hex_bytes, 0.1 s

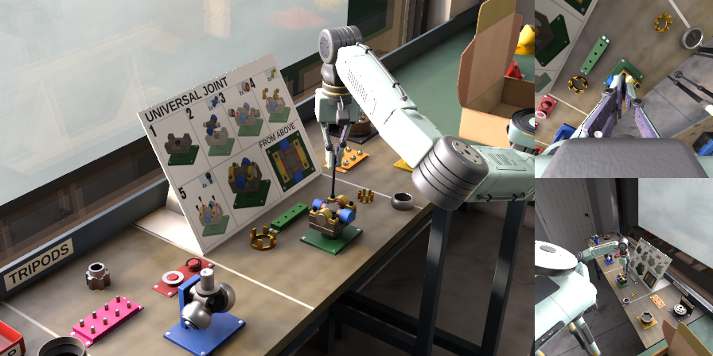R 140 710 1355, 0 100 0, 100 0 6, 4. Base. Camera 876, 0 49 87, 100 0 0

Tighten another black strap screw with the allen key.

80680A8018057FEA95FFD800800800
